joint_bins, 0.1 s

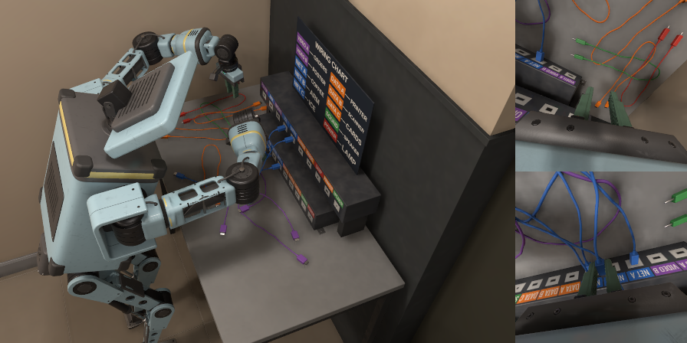R joints 115 1 -96 75 73 -79 77, 577 55 79, 33 0 -94, 2 100 1, 15. L joints 123 50 -87 91 91 -97 57, 556 310 194, 10 3 -99, -27 96 0, 29. Torso joints 430. Base. Camera 59 -1125 1388, 26 62 -74, 93 -38 1

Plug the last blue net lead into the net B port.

126 123 126 120 127 131 126 0 128 128 128 128 128 128 128 67 128 128 128 128
